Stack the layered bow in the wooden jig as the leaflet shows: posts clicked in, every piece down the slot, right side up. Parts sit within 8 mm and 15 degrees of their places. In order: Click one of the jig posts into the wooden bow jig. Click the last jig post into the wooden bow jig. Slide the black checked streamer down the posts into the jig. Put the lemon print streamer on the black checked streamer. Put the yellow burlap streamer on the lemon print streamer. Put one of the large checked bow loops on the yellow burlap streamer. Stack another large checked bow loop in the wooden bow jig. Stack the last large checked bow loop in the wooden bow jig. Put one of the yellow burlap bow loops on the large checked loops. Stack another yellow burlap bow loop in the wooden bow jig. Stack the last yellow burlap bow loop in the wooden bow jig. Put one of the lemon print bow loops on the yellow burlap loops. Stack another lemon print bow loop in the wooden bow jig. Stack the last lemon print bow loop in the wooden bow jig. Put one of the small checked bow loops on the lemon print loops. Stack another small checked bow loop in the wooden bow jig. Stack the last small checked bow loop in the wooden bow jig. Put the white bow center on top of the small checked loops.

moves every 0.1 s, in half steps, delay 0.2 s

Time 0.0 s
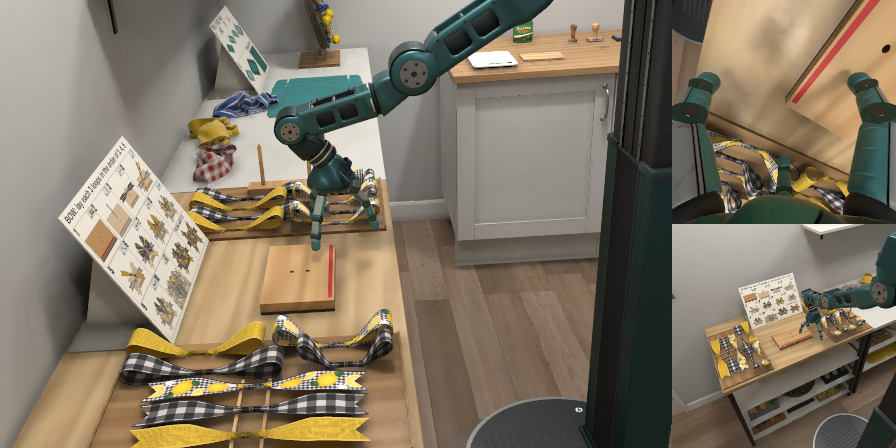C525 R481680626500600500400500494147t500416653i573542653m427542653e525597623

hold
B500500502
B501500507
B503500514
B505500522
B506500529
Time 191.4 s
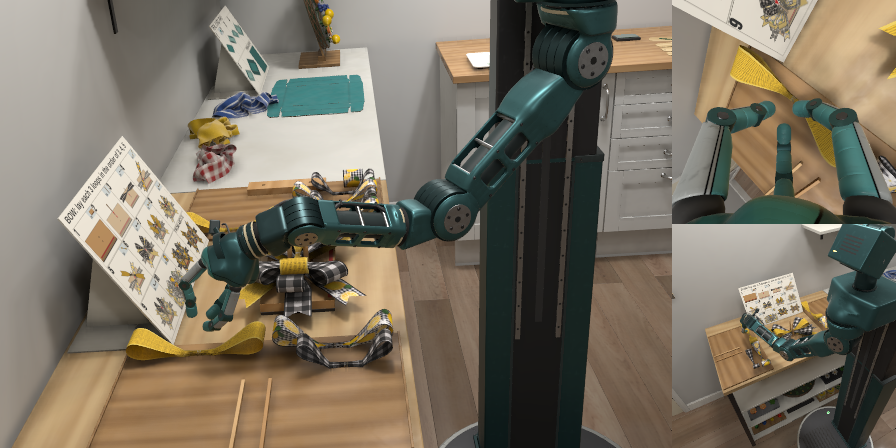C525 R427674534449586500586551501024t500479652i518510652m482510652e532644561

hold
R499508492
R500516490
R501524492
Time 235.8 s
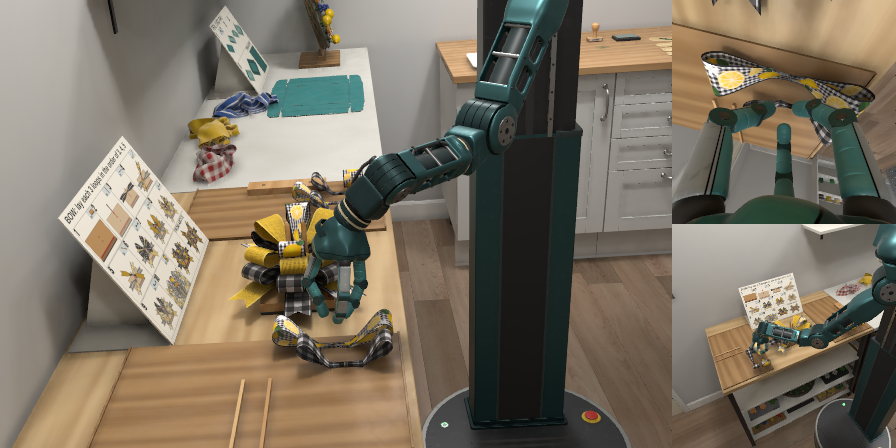C525 R483674531485597479595509471024t500480653i518510653m482510653e554617586

R505498505519482507500
R502498502508492503500
hold
R500500500500500500500
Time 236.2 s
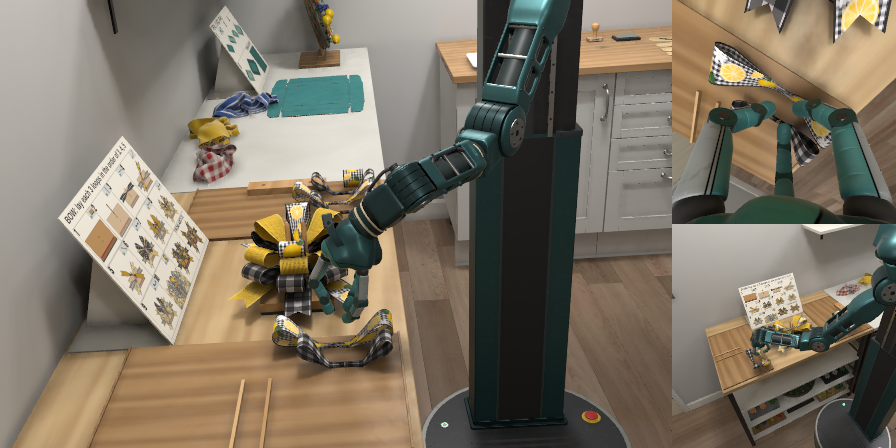C525 R485674534478598500597522498024t500480653i518510653m482510653e557617584

hold
R500502500
R500512500
R500526500
R500546500
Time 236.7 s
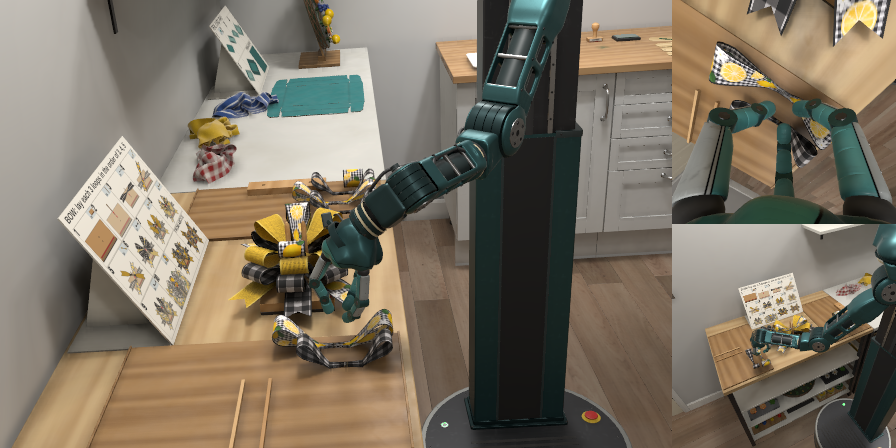C525 R485674534477597500597523500024t500480653i518510653m482510653e558617584

R500560500
R500554500
R500538500t500503500i497498500m503498500
R500520498t500505500i495497500m505497500
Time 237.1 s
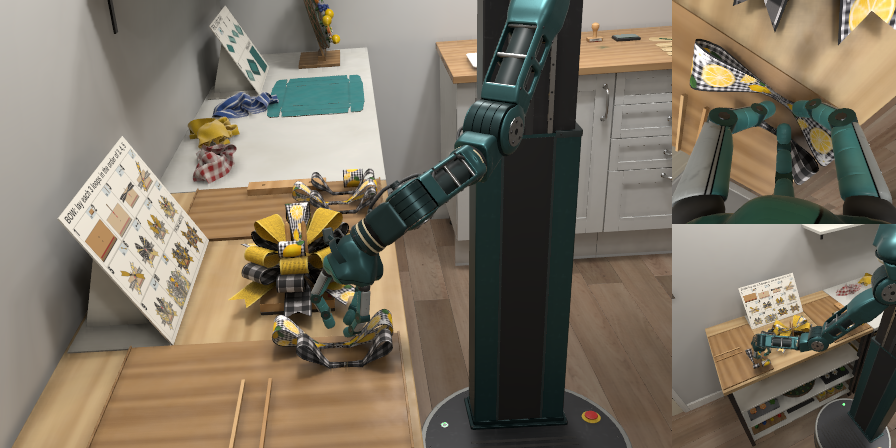C525 R485683534478597500597522499024t500480653i518510653m482510653e556616583

R502512500t500505500
Rt500505500i495497500m505497500
Rt500505500i495497500m505497500
Rt500505500i495497500m505497500
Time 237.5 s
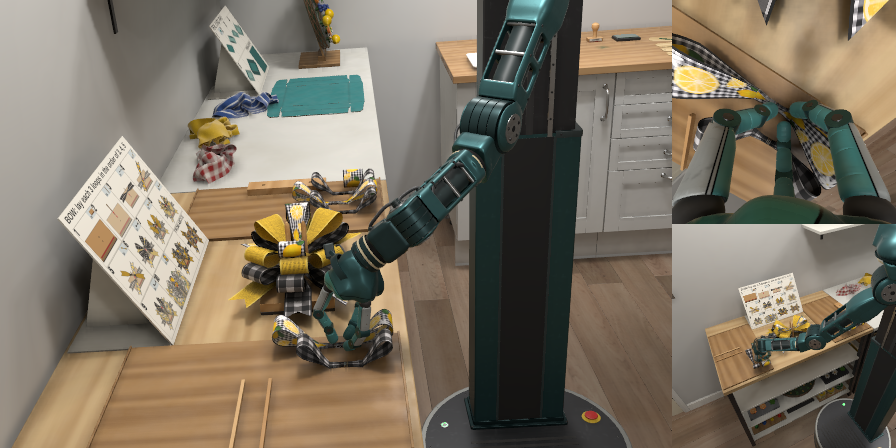C525 R485689534477597500597523500015t500484653i514508653m486508653e555614581

Rt500505500i494497499m506497499
Rt500505500i493496499m507496499
Rt500505500i493496499m507496499
Rt500502499i494497497m506497497
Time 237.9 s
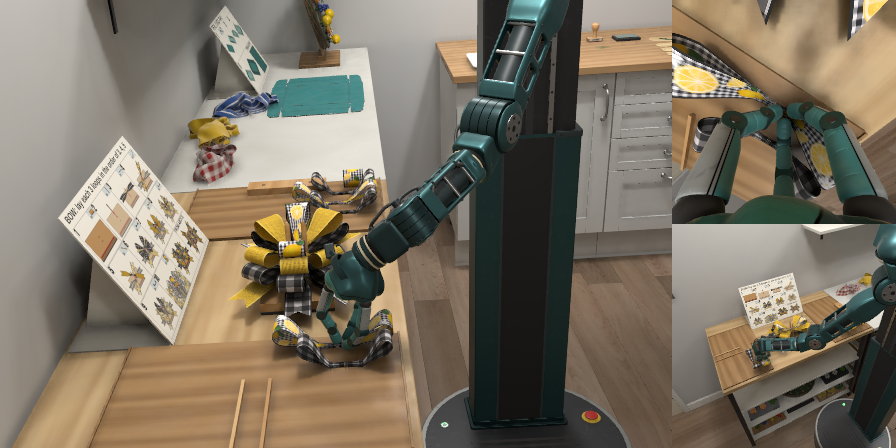C525 R485689534477597500597523499007t500490653i511506654m489506654e555614581

Rt500507496i486492491m514492491
Rt500513491i477487483m523487483
Rt500518488i471483477m529483477
Rt500514490i471483477m529483477
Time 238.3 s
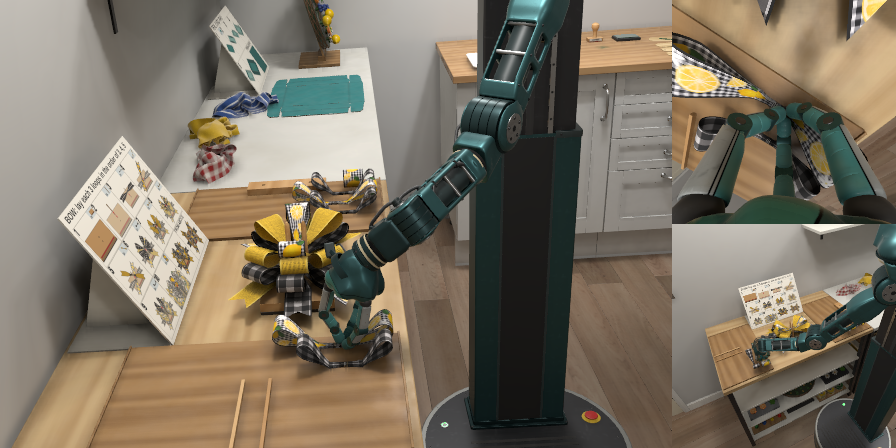C525 R485689534477597500597523499003t500494652i511506655m490506654e555614581

hold
hold
R500500500t500509494
R500494500
R500482500
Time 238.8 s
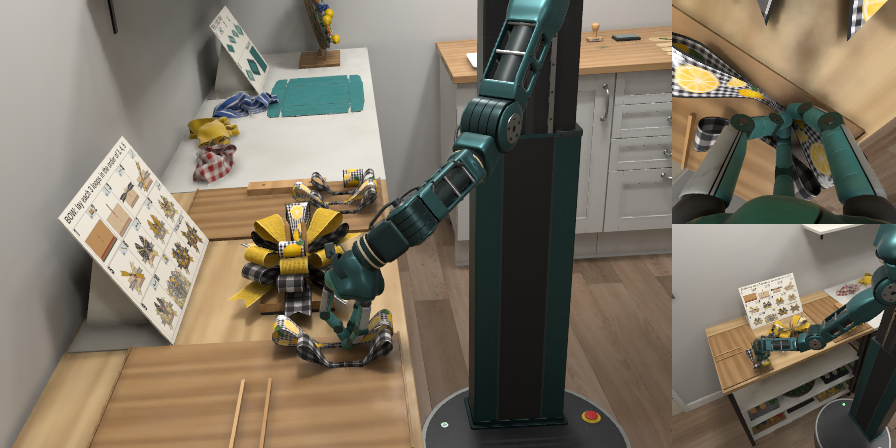C525 R485689534477597500597523499001t500502647i511506654m490506654e555614581

R500470500
R500460502
R500456500
R500454500
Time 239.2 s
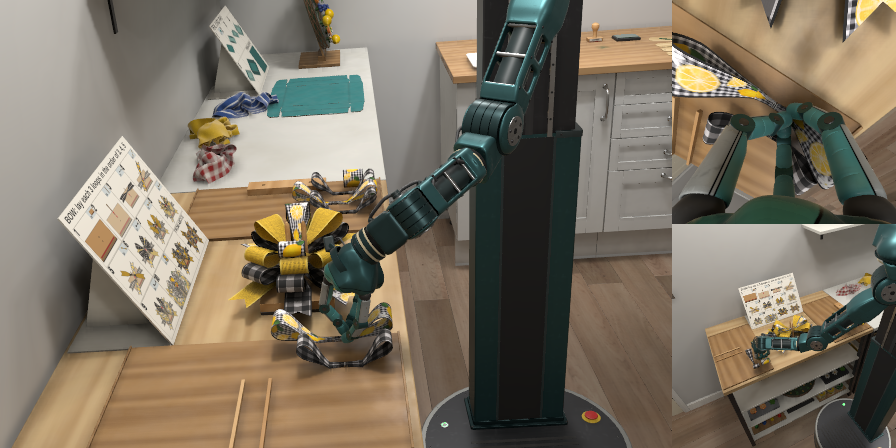C525 R485684534477597500597523499001t500502647i511506654m490506654e556616583

R500454500
R497456504
R495458507500504500500
R490458515500508500500
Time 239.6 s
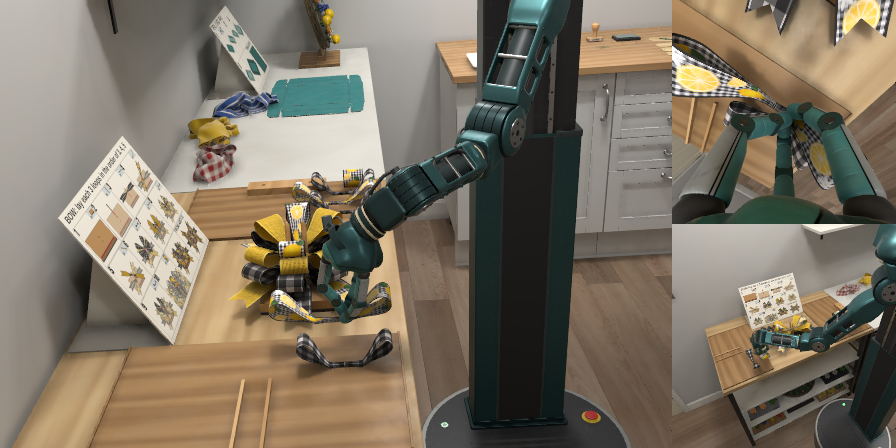C525 R485674534477597500597523499001t500502647i511506654m490506654e558617584

R484460522500510498500
R479466533502514498500
R473470542502520500500
R472476550502524500500
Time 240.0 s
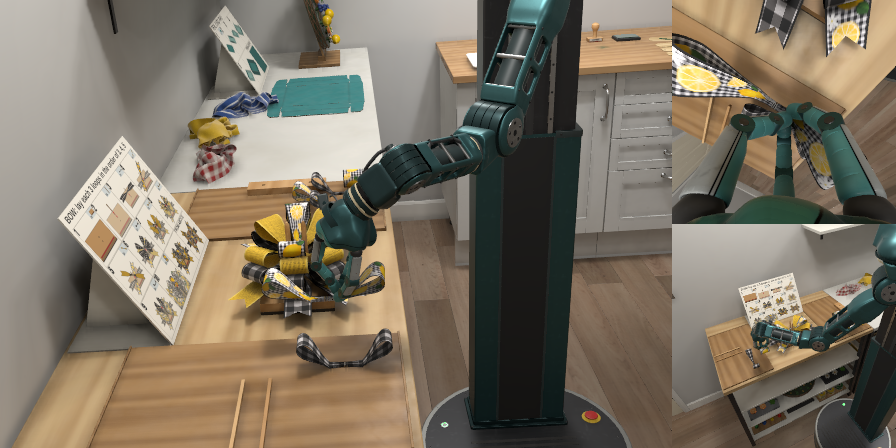C525 R483666538478598501597522494001t500502647i511506654m490506654e557617585

R471480556500526500500
R470480562500526500500
R469480566502528500500
R471480566502530500500
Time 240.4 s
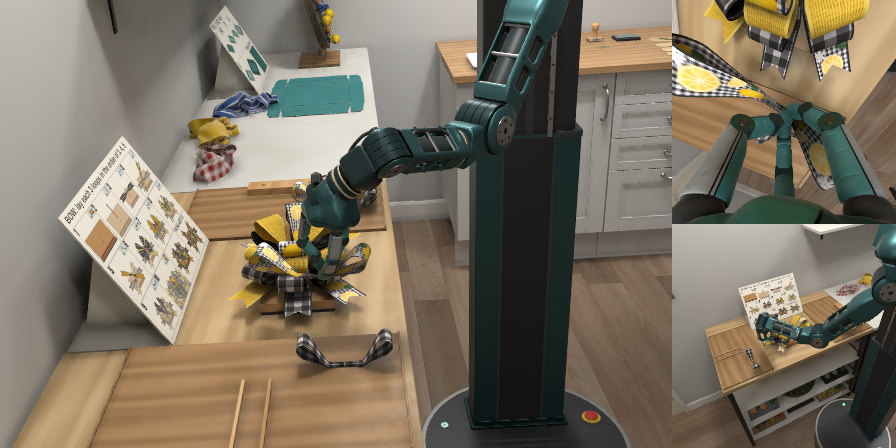C525 R477661549478597506595522477001t500502647i511506654m490506654e553617587

R475480567502530500500
R477478567500530500500
R480480566500530500500
R484480566500530500500
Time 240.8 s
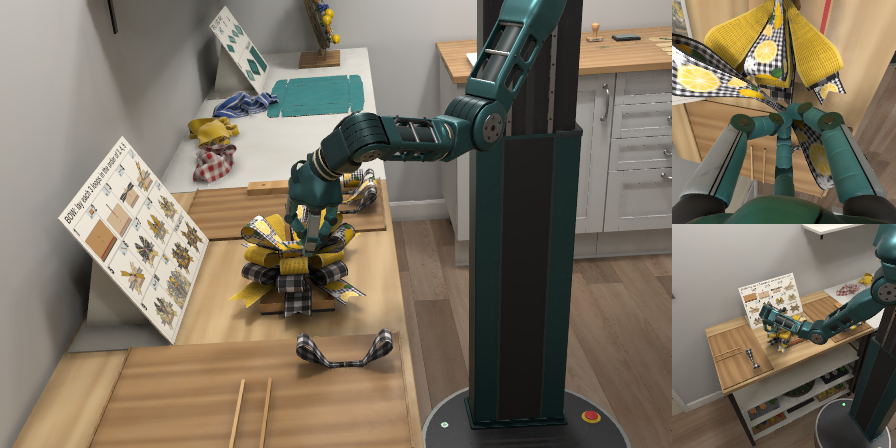C525 R471657563480597511588523457001t500502647i511506654m490506654e549616590

R486480567502530500500
R488482565500528500500
R490486565500528500500
R492502564500528500500
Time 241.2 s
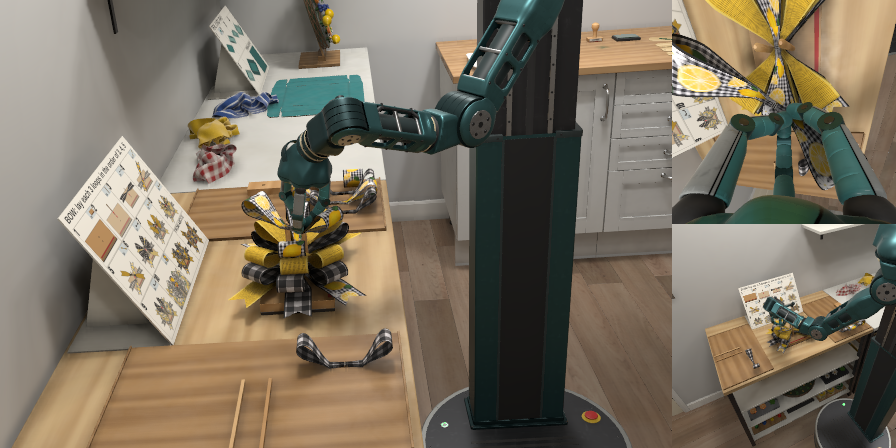C525 R467652577483597515576523439001t500502647i511506654m490506654e545615593

R495516556500526500500
R498518540500520500500
R498510526502512502500
R500502512502506502500
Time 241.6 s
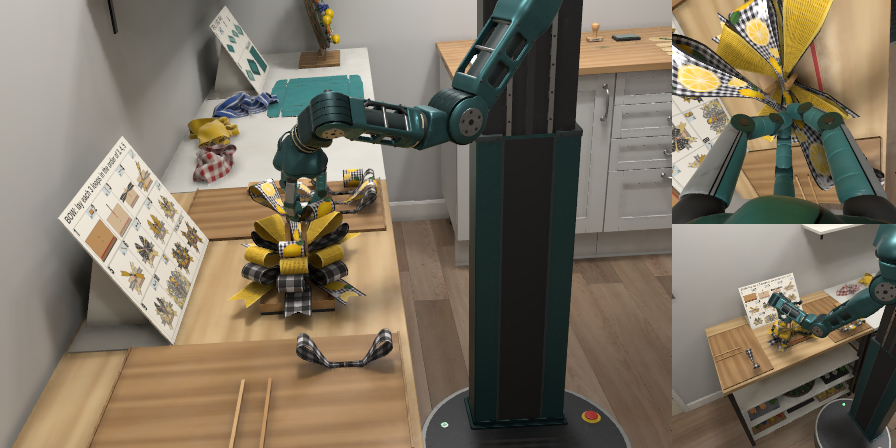C525 R466653590486598517563522425001t500502647i511506654m490506654e542615598

R502500502500502500500
hold
hold
R500506500504500503500
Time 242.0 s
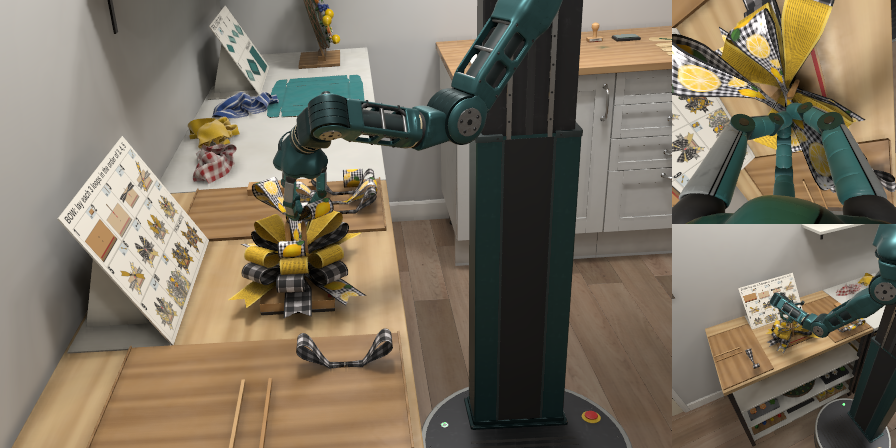C525 R466654592486597518560523423001t500502647i511506654m490506654e542615599

R500512500505500505500
R502522498505500505500
R502526498
R500536498
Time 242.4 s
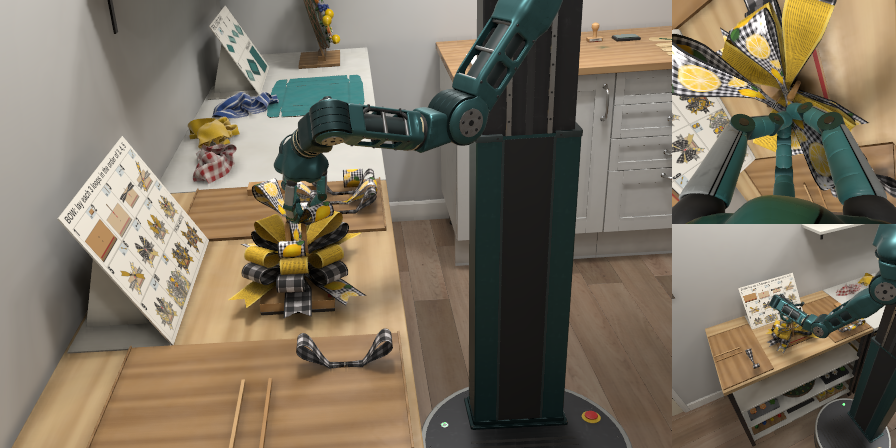C525 R466656593484597520559526423001t500502647i510506654m490506654e543615598

R500542500
R500542500
R500534500
R500522500
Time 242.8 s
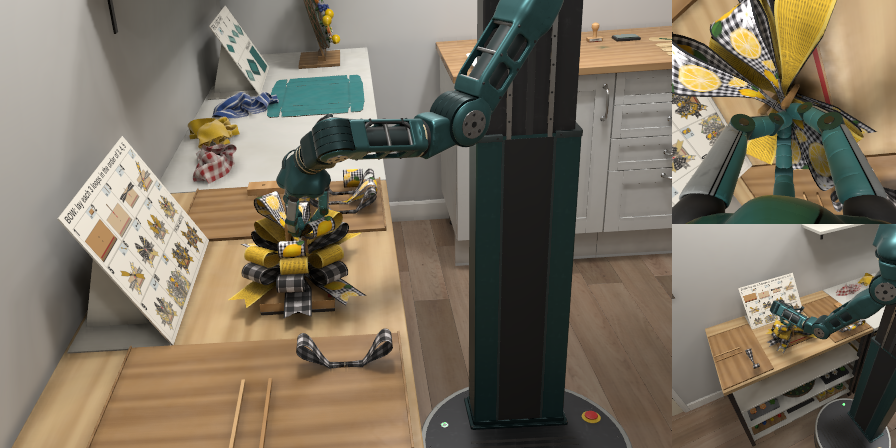C525 R466664592483596521559527424001t500502647i510506654m490506654e544616599

R500514502
hold
hold
hold
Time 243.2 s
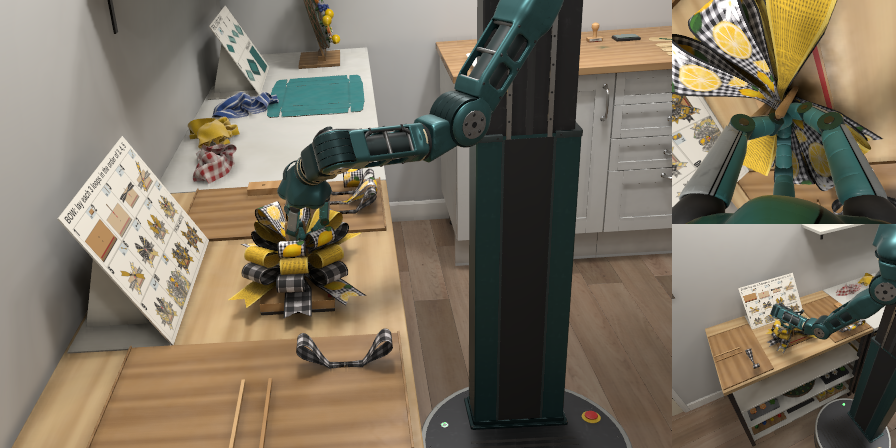C525 R466668592483596521559527424001t500502647i510506654m490506654e544616599

Rt500506495i473485479m526485479
Rt500497500i485491489m515491489
Rt500486504i498499496m502499496
Rt500482506i504502499m496502499
Ri504502499m496502499
Ri504502500m496502500
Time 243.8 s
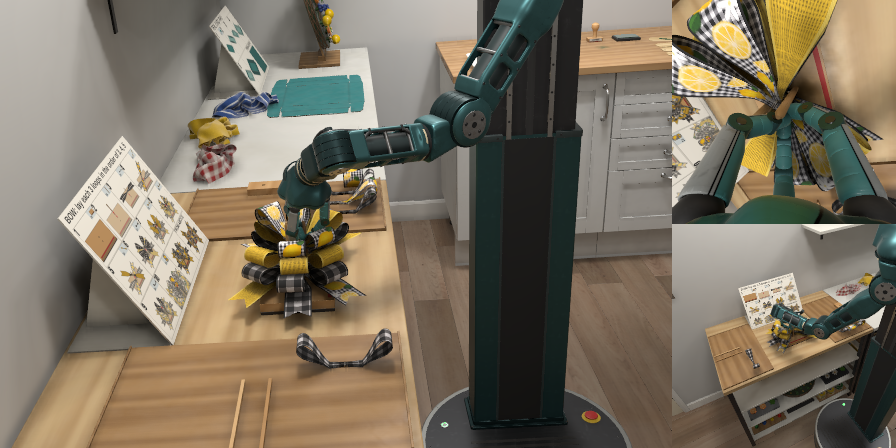C525 R466668592483596521559527424001t500499647i511506653m489506653e544616599

Rm498501500
Rt500498500i501500500
Rt500498500
R500500498
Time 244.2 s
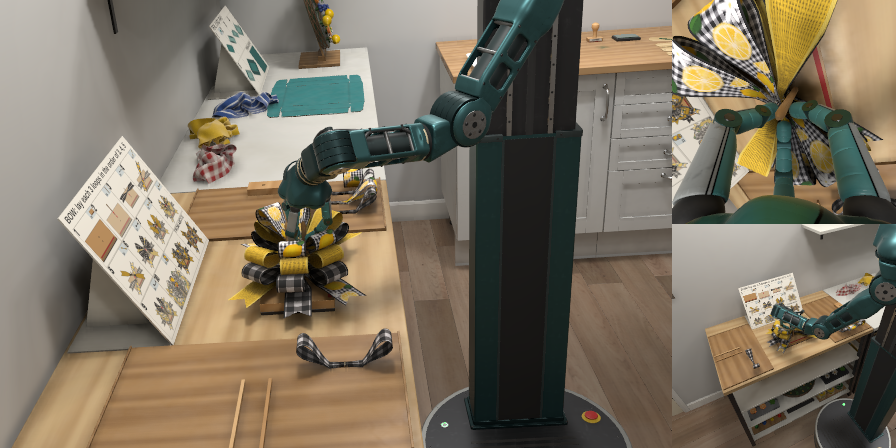C525 R466668592483596521559527424016t500484652i514508652m486508652e544616599

hold
hold
hold
R500488498
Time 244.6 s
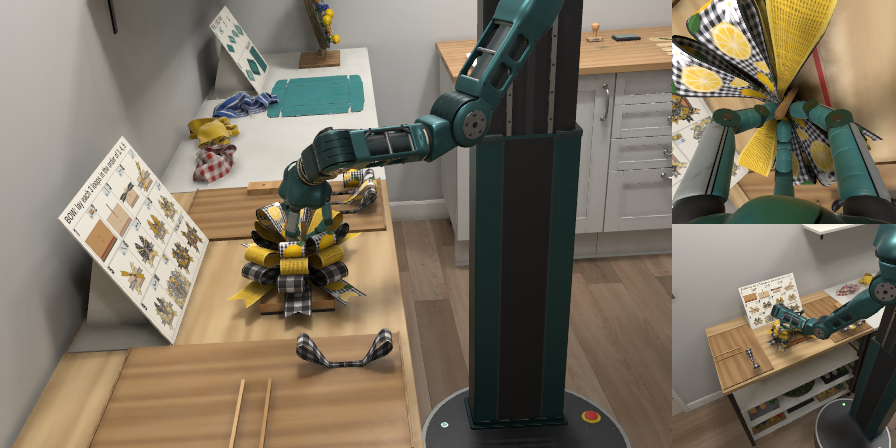C525 R466668592483596521559527424017t500483652i515508652m486508652e544616599

R503472494t500500501
R508450487
R511438483498502502500t500501500
R502446484489508508500
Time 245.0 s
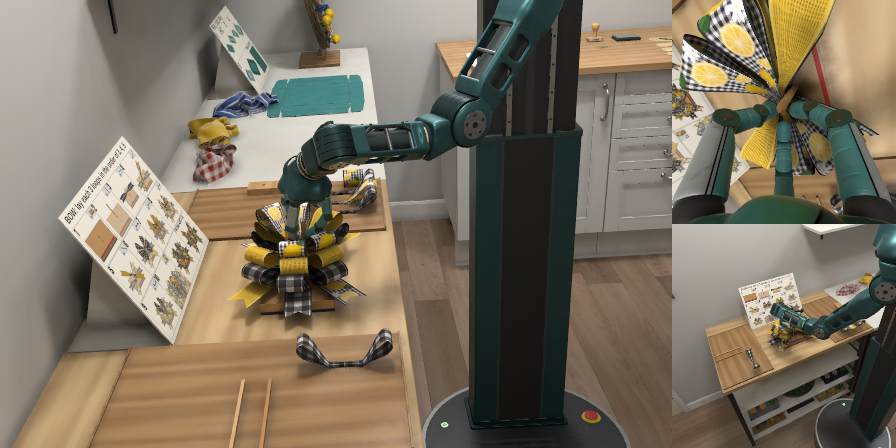C525 R466664591483596521559527424017t500483653i515508652m486508652e544616598

R490468488479516517500
R470496495465528527500
R455512501454536537500
R450512506447540540500
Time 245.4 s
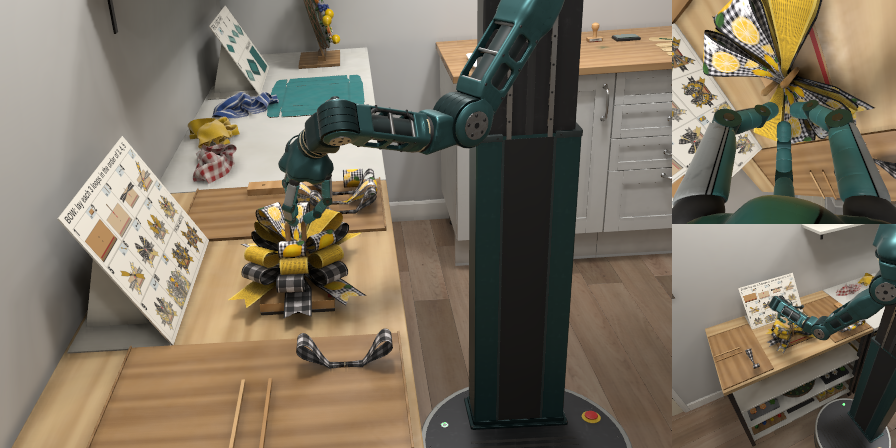C525 R465655588475596511550523416016t500484653i515508652m486508652e545616598

R452506509447542540500t500497500i502501500m498501500
R455500515445544538500t500496500i503502500m497502500
R458494520445544538500
R463488529446546536500
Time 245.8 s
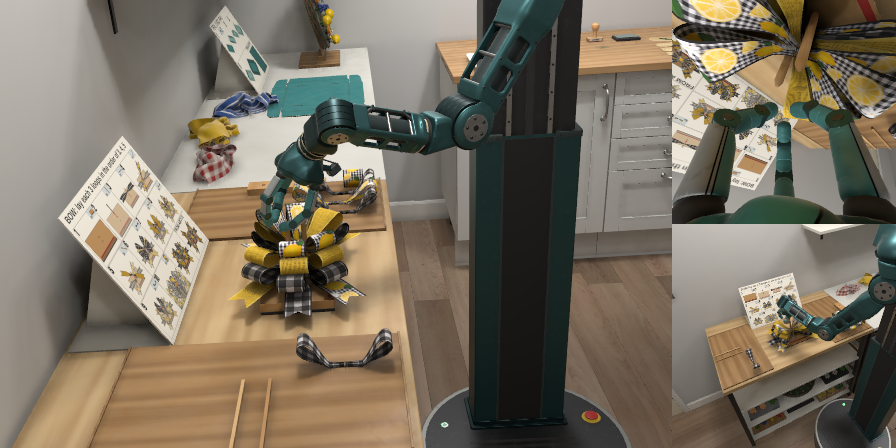C525 R454657589449585488519497402018t500482653i515509652m485509652e546620604

R466484535446548534500
R469482542446548532500
R474482547446548532500
R479480553446548532500
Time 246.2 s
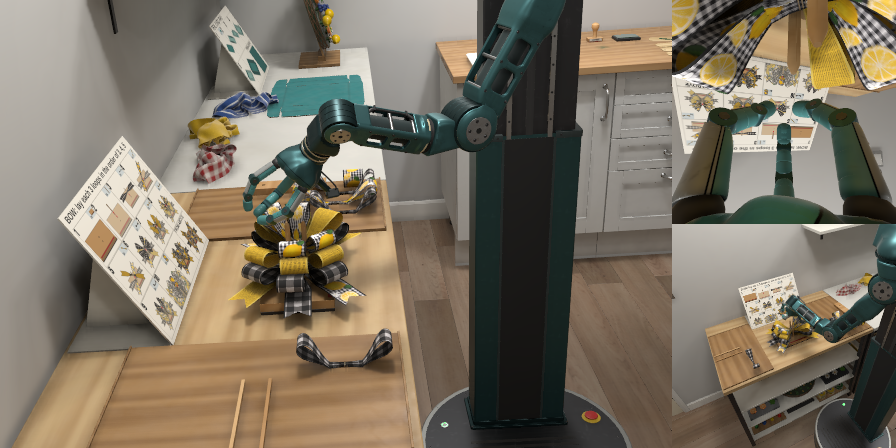C525 R446653595424561480491460409024t500480653i518510652m483510652e549623610

R484480560447550530500
R492482566447550528500
R497484568445552526500
R505488572445552526500
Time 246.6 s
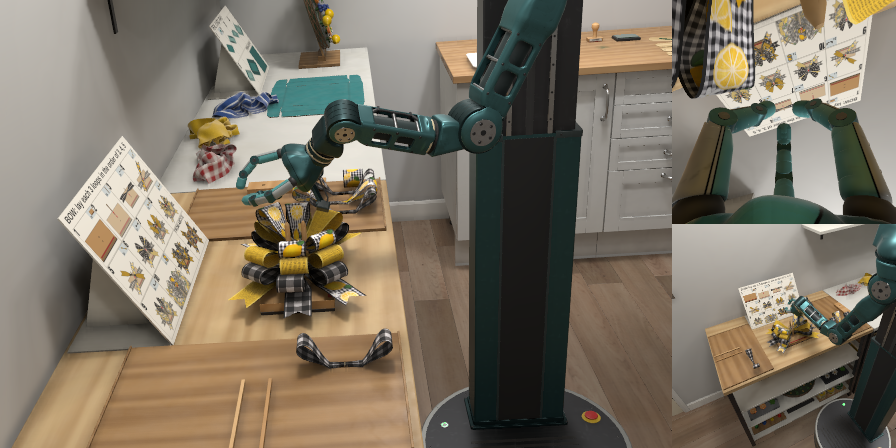C525 R441649607407536492476425438024t500480653i518510652m483510652e553626615

R509492574446552524500
R517498575446552524500
R522502576444552524500
R527506575444550522500
